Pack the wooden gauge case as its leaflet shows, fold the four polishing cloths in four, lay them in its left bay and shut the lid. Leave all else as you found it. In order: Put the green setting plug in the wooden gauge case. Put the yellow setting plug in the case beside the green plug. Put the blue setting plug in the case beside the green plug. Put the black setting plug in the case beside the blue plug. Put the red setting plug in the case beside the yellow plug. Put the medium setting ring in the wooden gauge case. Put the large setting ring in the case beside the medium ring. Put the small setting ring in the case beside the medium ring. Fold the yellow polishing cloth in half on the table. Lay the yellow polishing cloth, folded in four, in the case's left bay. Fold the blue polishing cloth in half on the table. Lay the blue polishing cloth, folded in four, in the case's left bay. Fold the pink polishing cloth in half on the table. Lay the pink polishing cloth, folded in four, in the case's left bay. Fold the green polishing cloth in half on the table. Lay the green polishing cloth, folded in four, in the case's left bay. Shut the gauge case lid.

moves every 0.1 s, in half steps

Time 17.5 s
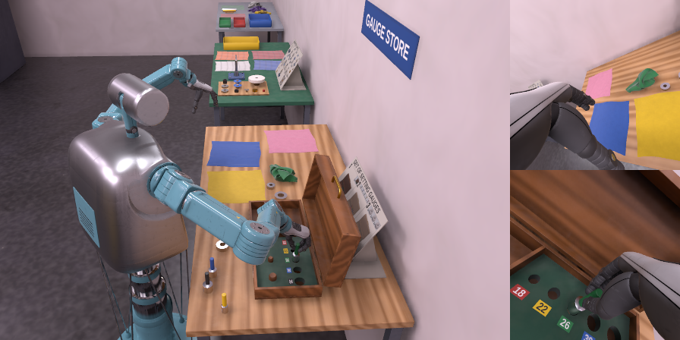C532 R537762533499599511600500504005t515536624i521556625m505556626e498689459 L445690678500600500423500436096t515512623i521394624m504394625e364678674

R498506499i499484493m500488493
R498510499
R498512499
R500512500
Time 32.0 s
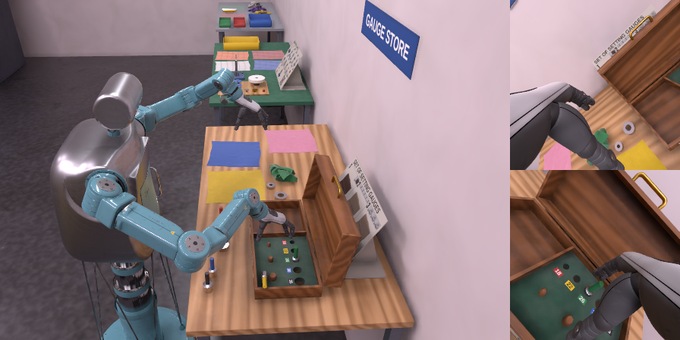C532 R516753536500600502598500521095t515492624i523599626m506604625e454706468 L496690630500600500400500494096t515512623i521394624m504394625e428678674

R490498435522506503500t500516501i500492499m500488500
R487498421528506504500t500513500m500488500
R486498413530508506500t500511500i500493499m500488500
R486498413530508506500t500512500i500489500m500488500
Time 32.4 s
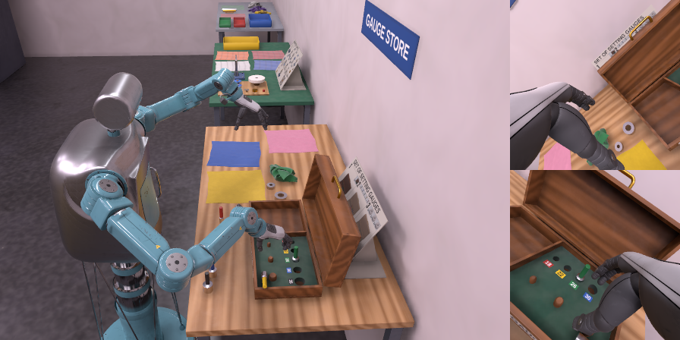C532 R514752522497598519599499517070t515507624i523592625m506591625e445707452 L496690630500600500400500494096t515512623i521394624m504394625e428678674

R488498415530508506500t500515500i500487500m500488500
R488500415530508504500t500512500i500488500m500488500e438482432
R487506419530508504500t500510500i500488500m500488500
R487516427530508506500t500498500i500499500m500498500
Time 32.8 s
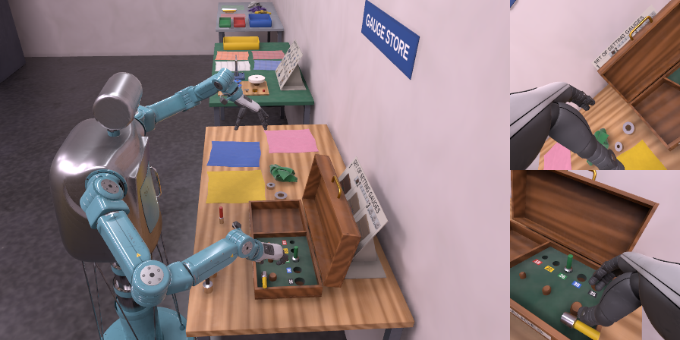C532 R511752504496590543599500510038t515522625i523575625m506575625e432705437 L496690630500600500400500494096t515512623i521394624m504394625e428678674

R488534443530508504500t500506499i500496500m500497499
R491548459530508502500t499500500i500498500m500498500
R494546474522508501500t500503500i500495500m500495500
R497532486514506501500t500501500i500495500m500496500
